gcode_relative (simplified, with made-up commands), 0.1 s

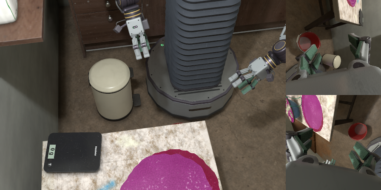R 468 -346 982, 61 17 -77, -79 11 -60, 112. L 556 40 805, 23 -78 -58, 12 -57 82, 91. Camera 1363 -426 2075, -54 4 -84, 13 99 -3

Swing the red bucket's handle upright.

T1 G91 G1 X3.4 Y10.9 Z-6.6 A-2.8 B0.4 C2.7 S111.9
T2 G91 G1 X4.5 Y-1.7 Z-13.6 A1.7 B-2.9 C-2.5 S80.6
